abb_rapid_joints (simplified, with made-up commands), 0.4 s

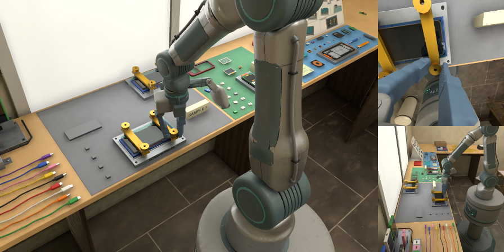R joints 26 9 132 -5 40 -153, 352 -170 58, -5 -4 -100, -75 -66 7, 24. Torso joints 38. Base. Camera 22 474 760, 30 -67 -68, -88 -47 6
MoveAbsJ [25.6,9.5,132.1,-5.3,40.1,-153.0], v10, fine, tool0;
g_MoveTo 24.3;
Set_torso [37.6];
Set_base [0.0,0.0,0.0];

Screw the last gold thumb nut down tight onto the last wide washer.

MoveAbsJ [25.8,9.4,132.2,-4.2,40.4,-135.5], v20, fine, tool0;
g_MoveTo 15.2;
